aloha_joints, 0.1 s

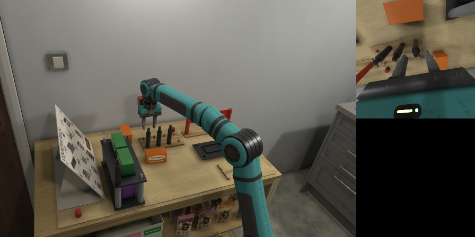R joints -26 21 73 0 86 19, 787 356 156, 0 0 -100, -13 99 0, 45. Camera -411 613 985, 80 -28 -53, -26 -96 10
[-0.457, 0.367, 1.276, -0.001, 1.498, 0.328, 0.41]

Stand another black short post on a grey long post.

[-0.456, 0.367, 1.331, -0.001, 1.443, 0.328, 0.41]
